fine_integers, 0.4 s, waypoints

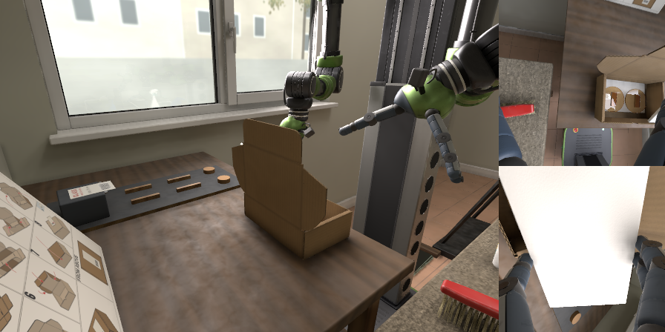R 434 -99 155, 67 -2 -74, 74 -1 67, 126, tips 0 -73 146, 12 71 147, -12 71 147. L 469 255 264, 56 -13 -82, -2 -99 15, 126, tips 0 103 127, 12 -103 129, -12 -103 129. Base. Camera 926 488 410, -54 -77 -34, -82 57 -2
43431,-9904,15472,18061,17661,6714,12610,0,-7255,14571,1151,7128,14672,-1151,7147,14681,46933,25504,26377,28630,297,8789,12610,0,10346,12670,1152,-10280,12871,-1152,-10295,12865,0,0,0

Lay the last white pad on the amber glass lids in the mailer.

44384,1258,13927,18458,18055,6361,11269,0,-6292,14875,1151,6311,14886,-1151,6440,14894,46912,25447,26371,28581,292,8766,12610,0,10340,12677,1151,-10272,12880,-1152,-10287,12874,-4,8,-3
